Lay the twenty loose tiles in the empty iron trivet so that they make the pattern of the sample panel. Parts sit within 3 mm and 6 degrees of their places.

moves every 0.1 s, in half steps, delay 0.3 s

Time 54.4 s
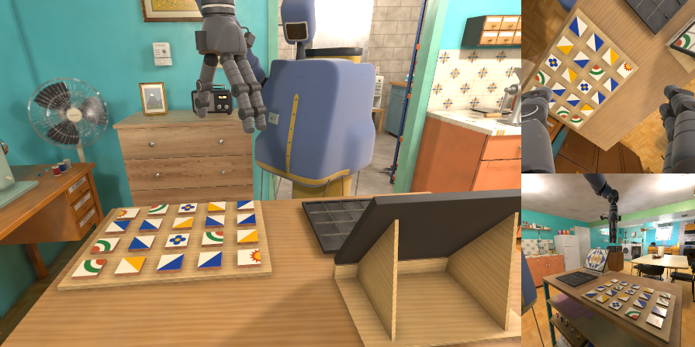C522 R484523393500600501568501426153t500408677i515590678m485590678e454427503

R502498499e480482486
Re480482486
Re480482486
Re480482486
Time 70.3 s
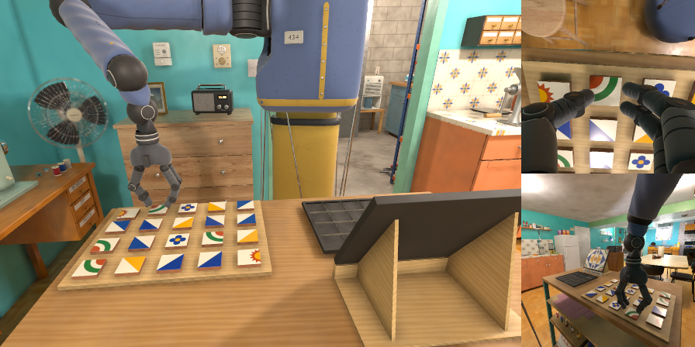C522 R424594435500600500600500508038t500469677i515529678m485529678e357457503

R500502502
R502500502
R502500502
R502502502
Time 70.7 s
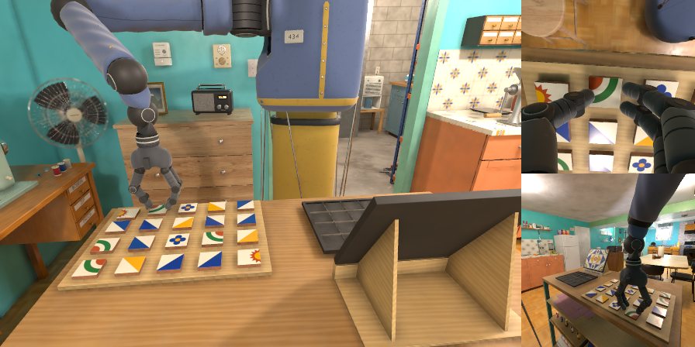C522 R424595435500600500600500508038t500469677i515529678m485529678e357460504

R502502502
R502502502
R502502502
R502502502
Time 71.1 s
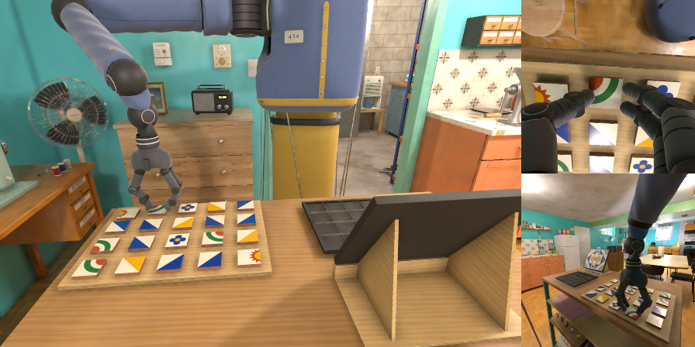C522 R424596435500600500600500508038t500469677i515529678m485529678e357461504

R502496502
hold
hold
hold
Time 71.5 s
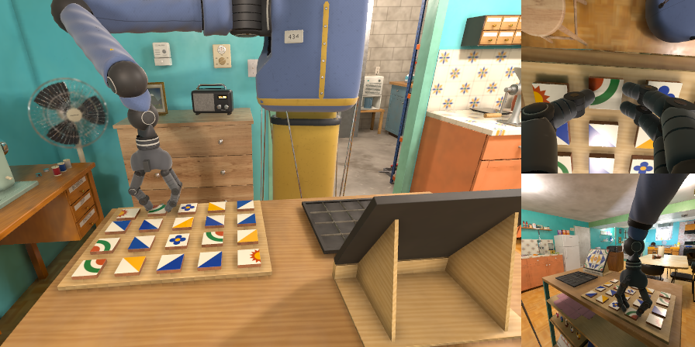C522 R424597435500600500600500508038t500469676i515529678m485529678e357461504

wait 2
R502498502500498502500
Rt500504500i500496500m500496500
R504498501t500511500i500489500m500489500
Rt500504499i500498499m500498499
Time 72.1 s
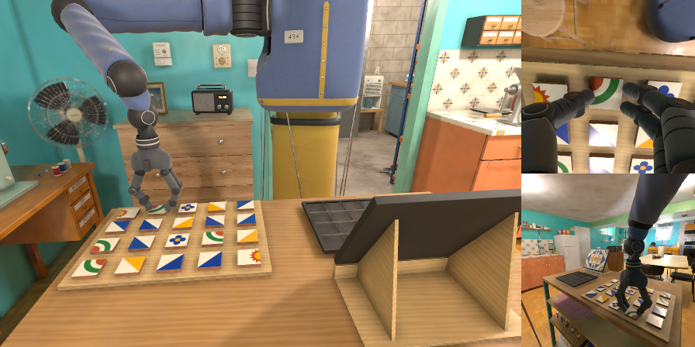C522 R424597435500600500600500508038t500469676i515529678m485529678e357461504

Rt500508497i500494498m500494498
Rt500514495i500491497m500491497
Rt500514495i500490497m500490497
hold
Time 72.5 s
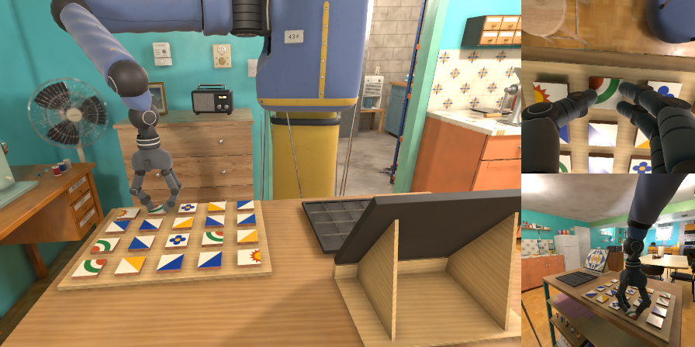C522 R424596435500600500600500509029t500473677i515524678m485524678e357461503

hold
R502492502
R504484501
R518468500500492500500
R536458496500482500500
R563458488500470500500
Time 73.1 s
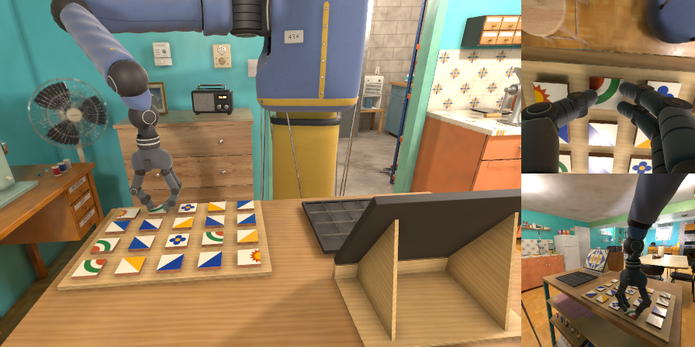C522 R424596435500600500600500509029t500474676i515525678m485524678e357461503

R588466481500458502500e527484427
R608478478500448502500e541484399
R622486475500440500500e550490391
R630490475500436500500e564494379
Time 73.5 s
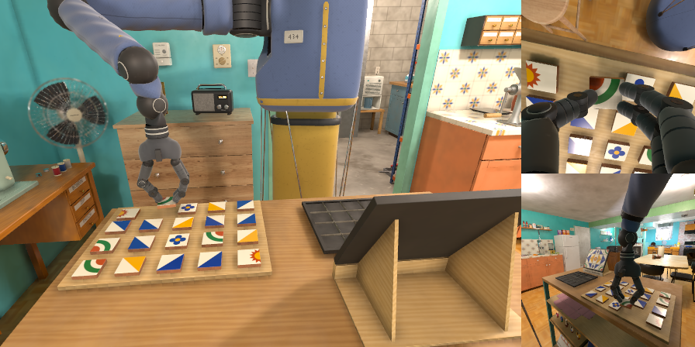C522 R434588433500600500597500526029t500474676i515525678m485524678e359458498

R628498478500436500500e572504382
R626498476500438500500e576502389
R626496476500438498500e585502393
R628494476500436498500e590502398
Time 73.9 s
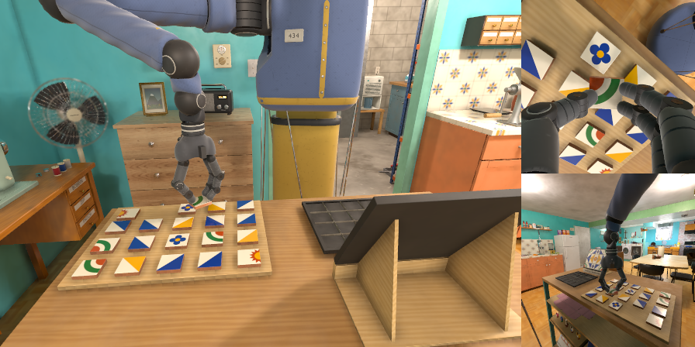C522 R461586427499600500574501567029t500474676i515525678m485524678e371455472

R628496476500436500500e593504404
R628498476500438500500e601504408
R628498476500438498500e603500418
R628496476500438498500e608498423
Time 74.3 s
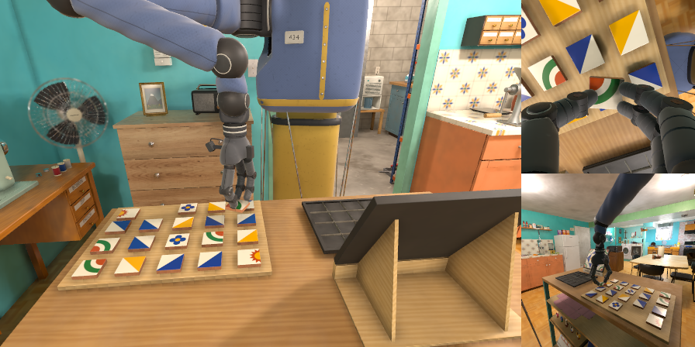C522 R489586422499600500534501594029t500474676i515525678m485524678e391455446

R626496478500438500500e612502430
R626494476498438500500e613498436
R626500478500436500500e613500444
R627494474500436498500e612494453
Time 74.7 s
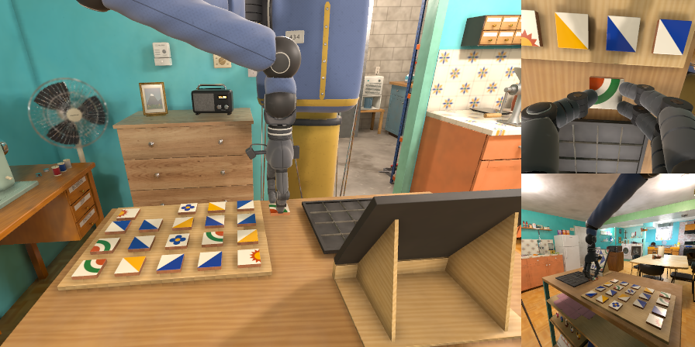C522 R513586417500600500492500600029t500474676i515525678m485524678e417455426

R626502478500438498500e618502460
R625496474498438498500
R626496476498438498500
R628496476498438498500
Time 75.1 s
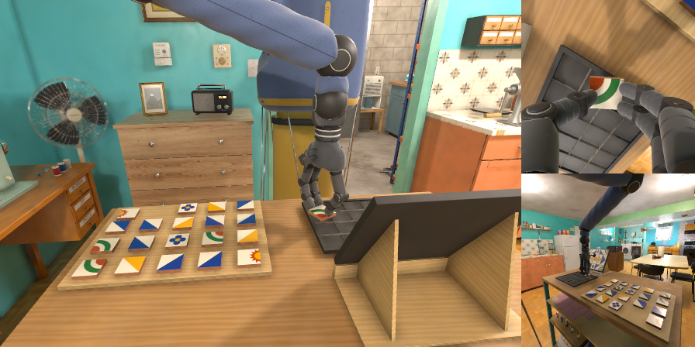C522 R545586410500600501441499581029t500474676i515525678m485524678e444454412

R626498476500438500500e621490483
R620500478500440500500e619488490
R612502479498444498500e610492496
R595504483498452498500
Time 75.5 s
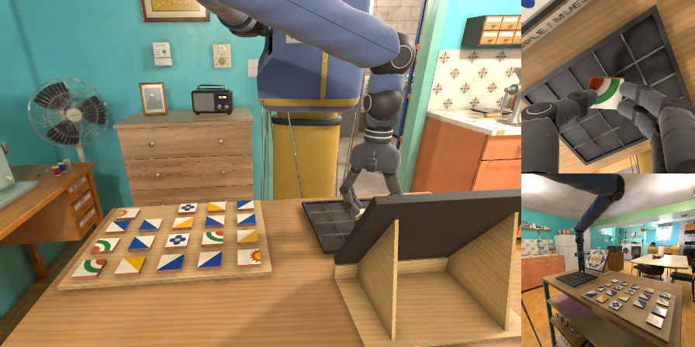C522 R569586405500600500413500550029t500474676i515525678m485524678e472452406

R577508487498462498500
R557510489498472498500
R539508493500480498500
R522506497500488498500
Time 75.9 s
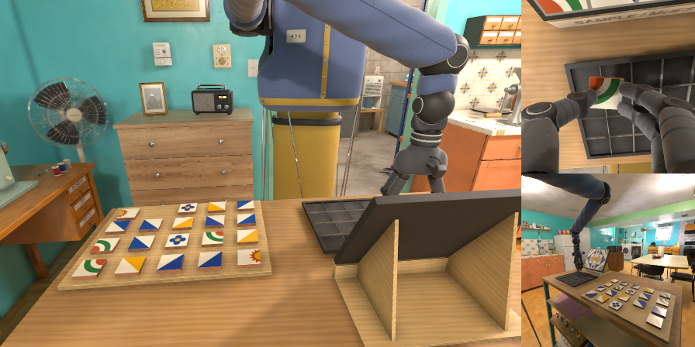C522 R595587400500600501400499505029t500474676i515525678m485524678e498450405

R510504500
R504502501
hold
hold
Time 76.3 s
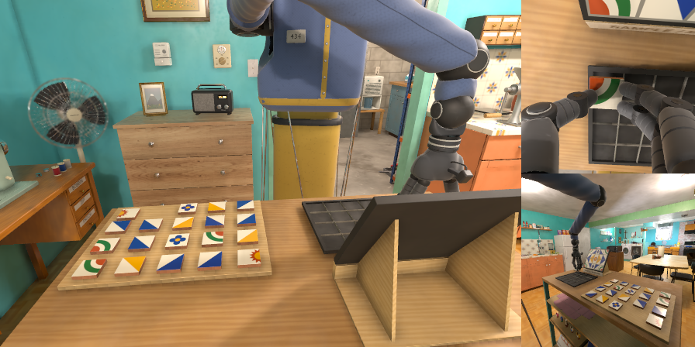C522 R603589398500600500400500492029t500474676i515525678m485524678e508451405

R501496504500498500500
hold
R500498502
hold
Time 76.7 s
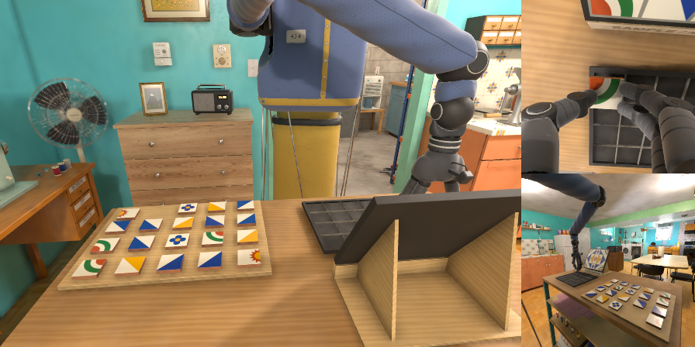C522 R603590398500600500400500492029t500474676i515525678m485524678e508451405

hold
R498498502
R497498503
hold
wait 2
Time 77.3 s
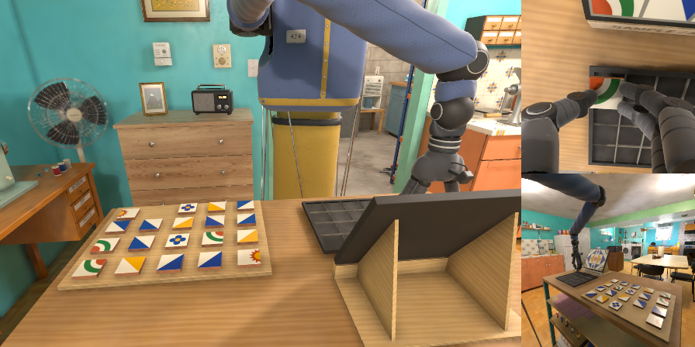C522 R603590398500600500400500491029t500474676i515525678m485524678e508451405

R500504502
R498510500500502500500
R496514501
R497512503
R498512502
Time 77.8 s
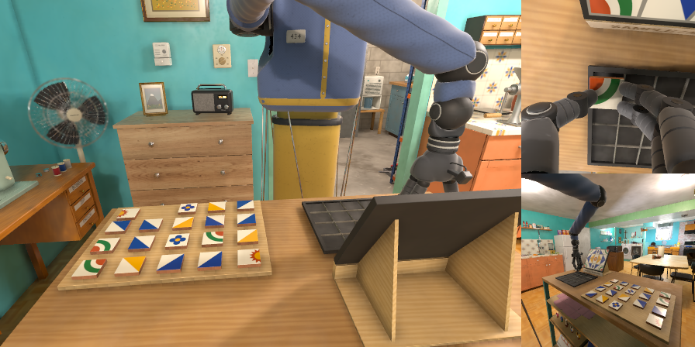C522 R603590398500600500400500491029t500474676i515525678m485524678e508452405

R500512502
R502510502
R502508502
R500506502
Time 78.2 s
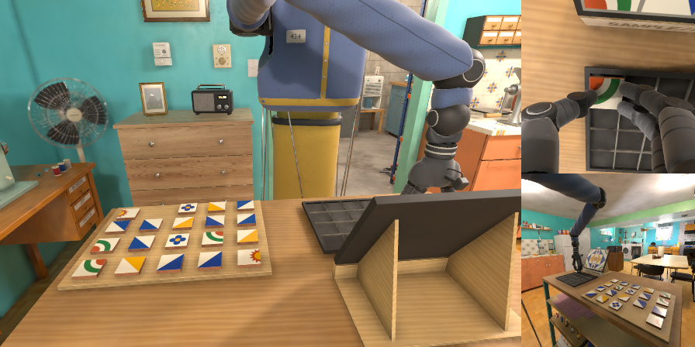C522 R602594398500600500400500492029t500474676i515525678m485524678e508454405

R500504502
hold
hold
Rt500513496i500491498m500491498
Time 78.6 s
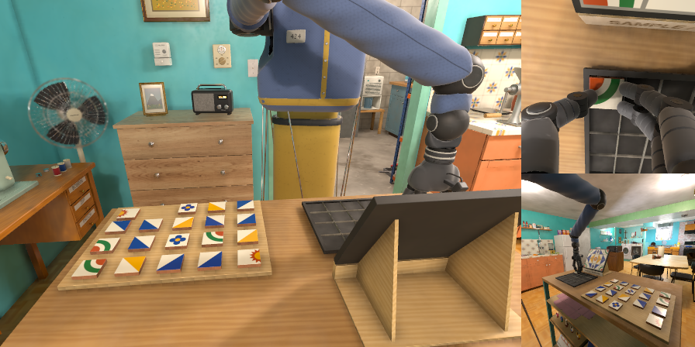C522 R602596398500600500400500492029t500474676i515525678m485524678e508456405

Rt500506498i500496499m500496499
Rt500499500i500502500m500502500
Rt500497500i500503500m500504500
Rt500496501i500504501
Ri500504501
R500496502i500502500
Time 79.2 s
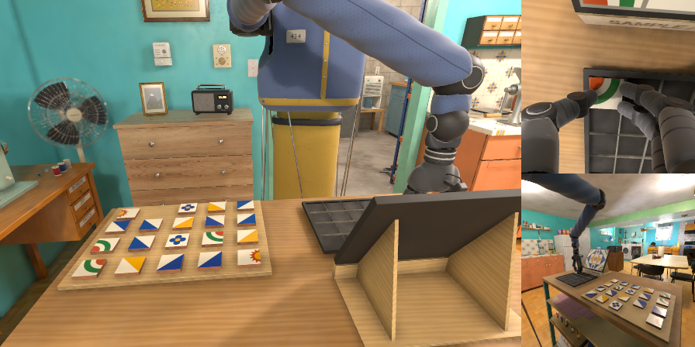C522 R602596398500600500400500492030t500473676i515525678m485525678e508456405

R500490502t500497501
R492478502t500497500i500501500m500501500
R476464501t500499499
R449462501
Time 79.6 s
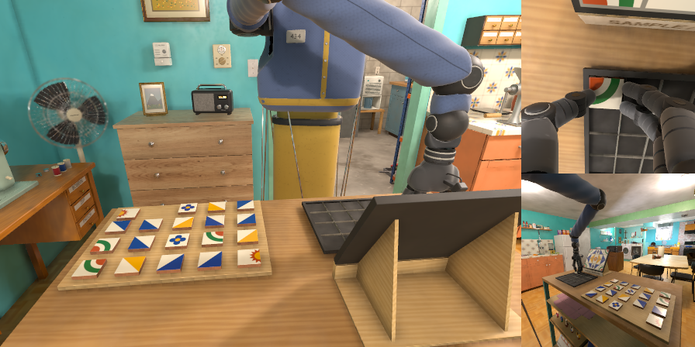C522 R602596398500600500400501492036t500470677i515529678m485528678e508456405

R422466499
R398476500
R379484498
R369490498e381476510
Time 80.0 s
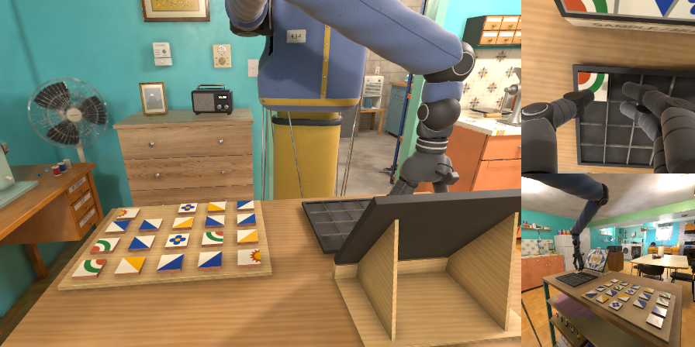C522 R594589398500600500400500492038t500469676i515529678m485529678e501451405

R367494499e383478516
R367498499e380486520
R369498498e381488526
R369500500e384488532
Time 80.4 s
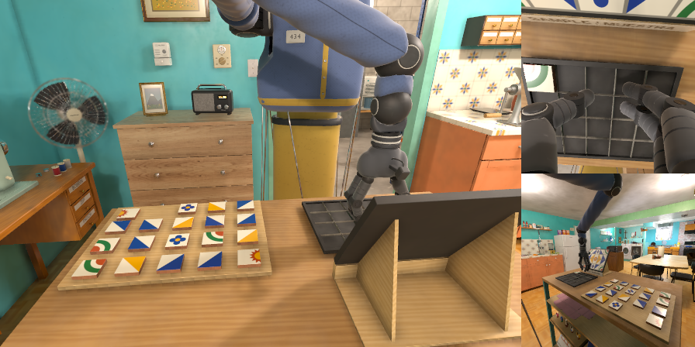C522 R567587397501600500400501492038t500469676i515529678m485529678e477445406

R369498500e387486537
R369498498e389488543
R368498496e392490548
R369498498e393488554
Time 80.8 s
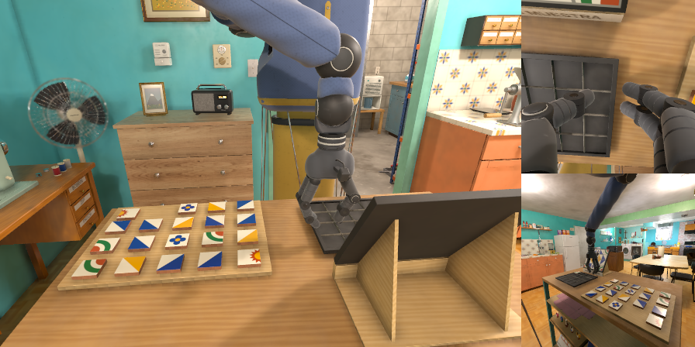C522 R537587397501600500400501492038t500469676i515529678m485529678e450441412

R369496498e394488560
R369496498e401492563
R369498498e404494566
R369498498e409492569
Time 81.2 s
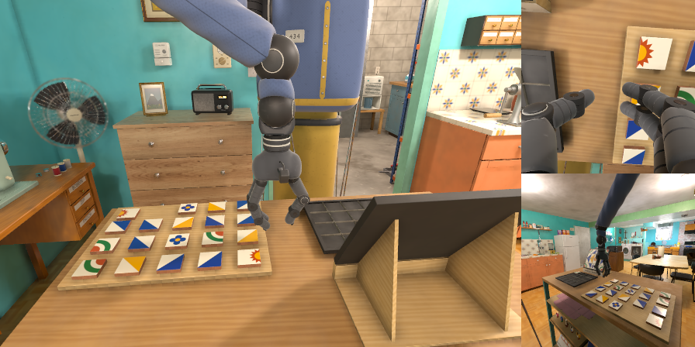C522 R507587396501600500400501492038t500469676i515529678m485529678e425438423

R369498498e417494570
R369498498498498502500e423496570
R369498498e428500571
R375496499e437504567
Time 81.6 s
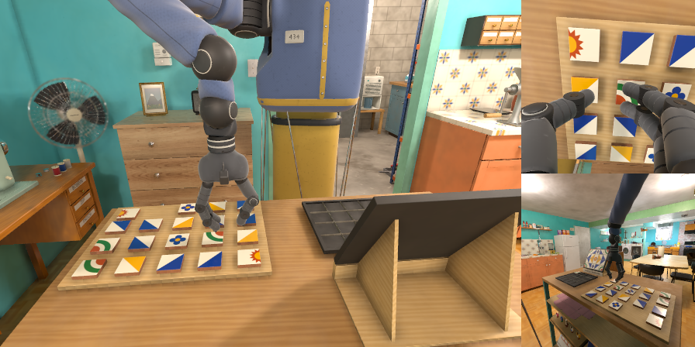C522 R477587395501600500400501492038t500469676i515529678m485529678e404435438

R383500499e434532570
R395504497e429562575
R410508501e437572569
R429508501e458558550
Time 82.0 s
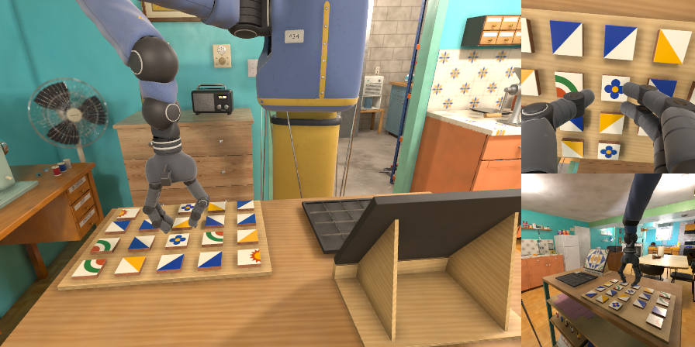C522 R448587395501600500400501491038t500469676i515529678m485529678e387434454

R449508499e474538532
R469508501e487532517
R486506501e492530510
R494502501e493522508
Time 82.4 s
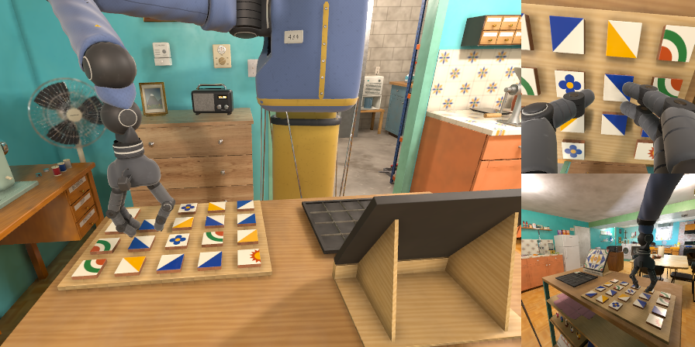C522 R431589394501600500400501491039t500469676i515529678m485529678e374447469

Re498514502
hold
hold
hold
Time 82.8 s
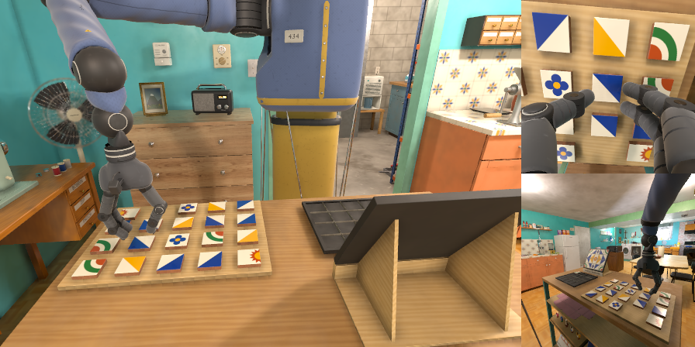C522 R426590394501600500400501491039t500469676i515529678m485529678e371452473

hold
hold
R504496501
hold
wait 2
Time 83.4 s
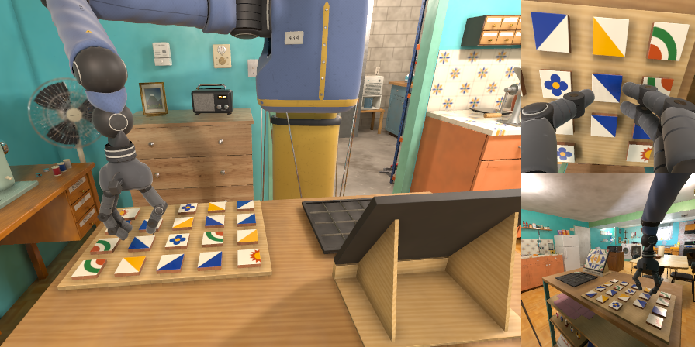C522 R426591394500600500400500491039t500469676i515529678m485529678e371452473

R503508503
R503518503
R500522502
R500518502
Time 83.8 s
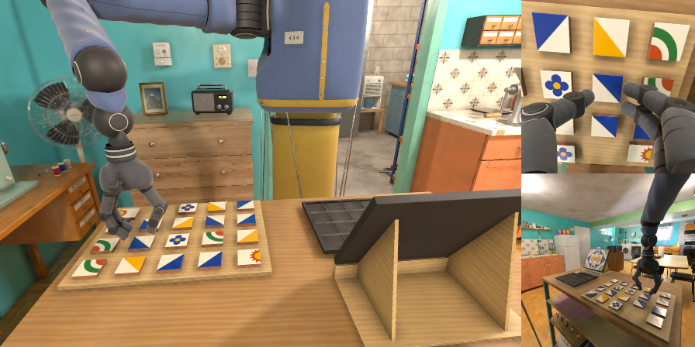C522 R426591394501600500400501491039t500469676i515529678m485529678e371452473

R503514503
R502508502
R502502502
hold
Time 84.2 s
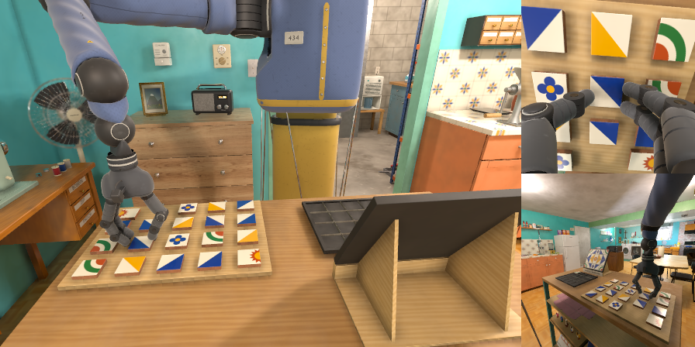C522 R426596394501600500400501491039t500469676i515529678m485529678e372455472

Rt500503501i500495500m500496501
Rt500511501i500489500m500489501
Rt500501500i500498500m500499500
Rt500507498i500493498m500493498
Rt500507497i500493498m500493497
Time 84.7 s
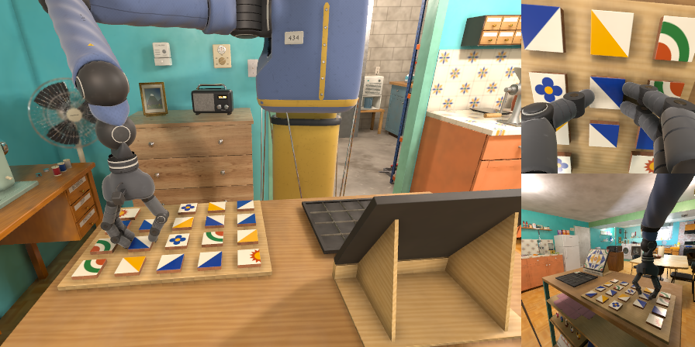C522 R426597394501600500400501491038t500469676i515529678m485529678e372456472

Rt500508498m500492498
Rt500509497i500492498
Rt500510497i500491498m500492498
Rt500511497
hold
Rt500512496i500490497m500490497
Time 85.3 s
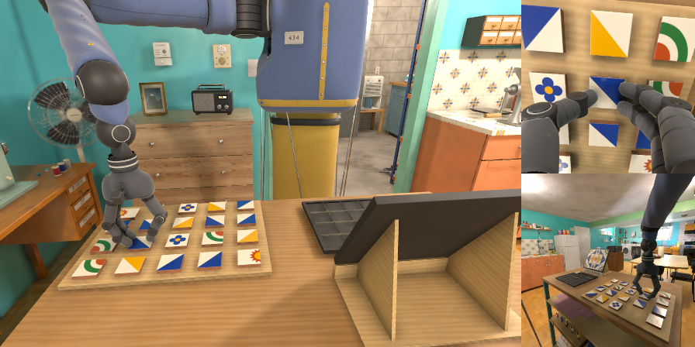C522 R426597394500600500400500491029t500474677i515524678m485524678e372456472

hold
Rt500514496i500488497m500489497
hold
Rt500515495i500487496m500488496
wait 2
R502494502
R505486503
R519468504500504500500
R538456506500510500500
R563458507500516500500
R584466510502520500500e523490464
R605476512502526500500e534494450
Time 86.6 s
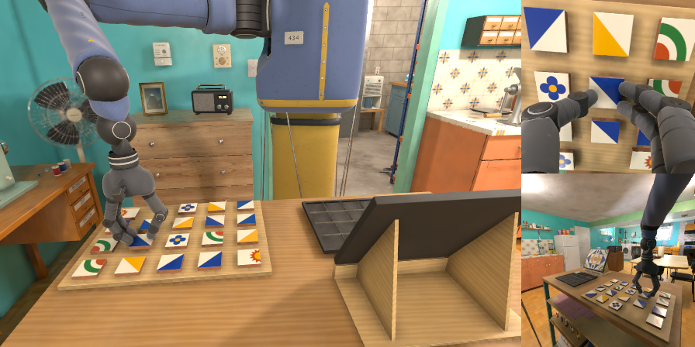C522 R427594394501600500400501492029t500474677i515524679m485524678e371454472

R621486512500530500500e540504442
R626494515500532500500e547516436
R626494515500532500500e553516433
R626496515500532500500e560516429
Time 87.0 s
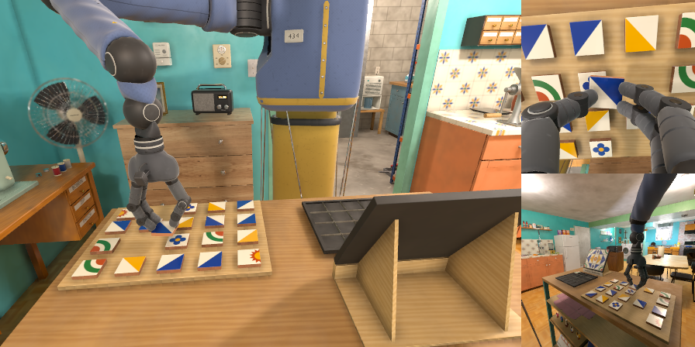C522 R445586396501600500400501508029t500474677i515524678m485524678e376451465

R626498515502530498500e565516430
R626498515502530498500
R624498516500532500500
R626496515500532498500
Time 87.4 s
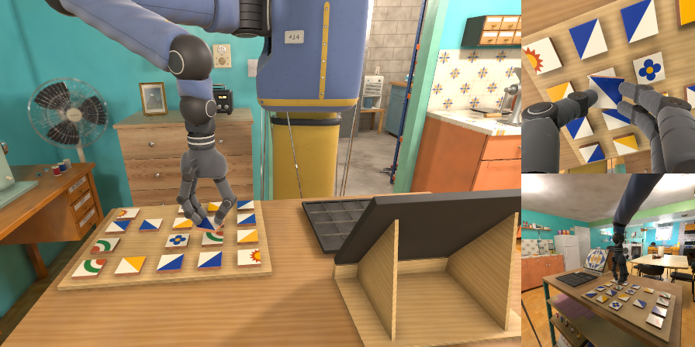C522 R472586399500600500405500532029t500474677i515524678m485524678e389454449

R626498515500532498500
R626496513500532500500e592514435
R626498515500530500500e599512437
R626496515500530498500e597520446
